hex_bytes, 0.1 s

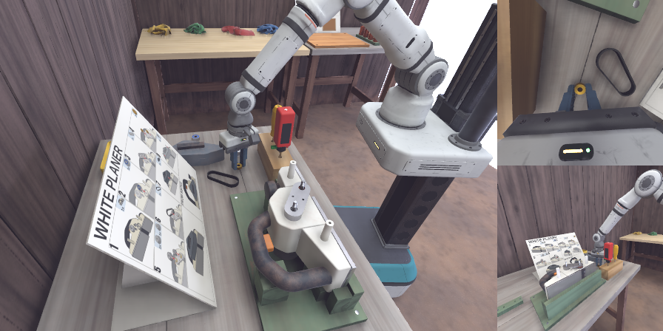R -8 533 663, 0 100 -1, -83 0 -55, 21. Base. Camera 537, 3 63 78, 100 -4 0

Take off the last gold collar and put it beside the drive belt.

800800800800800800B3E800800800
